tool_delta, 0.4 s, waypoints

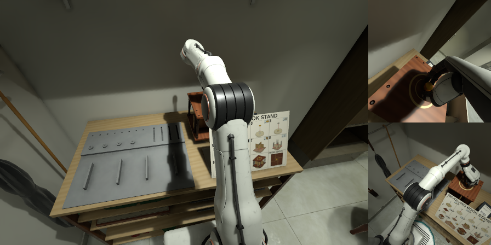R 158 486 747, 0 100 -1, 97 0 26, 31, tips 22 41 177, 34 92 178, 9 93 178, -14 57 94, -30 55 84. Base. Camera 1568, 0 67 74, 100 0 0

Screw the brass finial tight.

R499499499500502424501t499501499i500500500r500500500l500501499 B500500500
